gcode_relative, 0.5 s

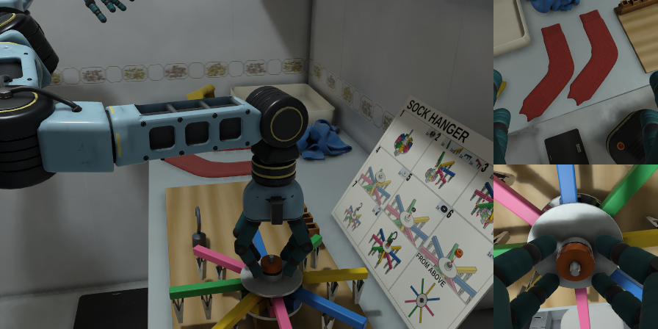R 302 -590 922, 0 0 -100, 86 -51 0, 29, tips 18 -22 131, 19 22 131, -19 22 131, -19 -22 131. L 386 182 1204, 55 -41 -73, -67 -73 -9, 112, tips 19 66 131, 19 -66 131, -19 -66 131, -19 66 131. Base. Camera -55 -1053 1339, 51 75 -41, 83 -56 0

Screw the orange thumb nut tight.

T1 G91 G1 X0.1 Y-0.4 Z0.2 A0.0 B0.0 C0.3 S18.6
T1 M100 (thumb) 0.0 5.8 0.0
T1 M100 (index) 0.0 -3.9 0.1
T1 M100 (middle) 0.0 -4.9 -0.1
T1 M100 (ring) 0.0 4.9 0.0
